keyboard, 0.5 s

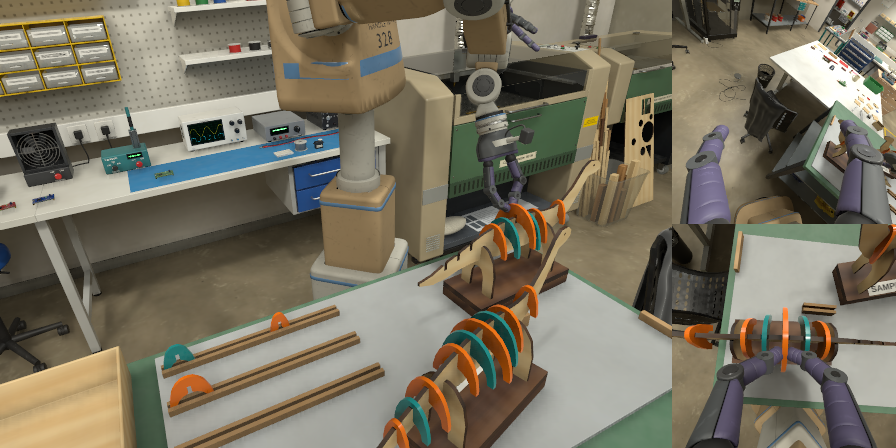R 322 419 797, 19 90 -40, -88 -2 -47, 0, tips 0 -8 145, 0 8 146. L 531 182 1308, 61 52 -60, -42 -43 -80, 126, tips 0 75 146, 0 -74 147. Base. Camera 619, -3 49 87, 100 6 0

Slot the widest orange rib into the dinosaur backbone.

R> f11
